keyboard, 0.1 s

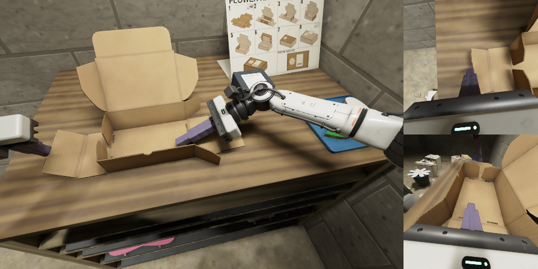R -61 426 332, -85 49 -20, -24 -2 97, 0. L -408 393 276, -10 91 39, 97 0 25, 0. Base. Head -3 50. Camera 1264, 0 76 65, 100 0 0

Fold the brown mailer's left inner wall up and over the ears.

L> d5 r4 s1 k1 l3
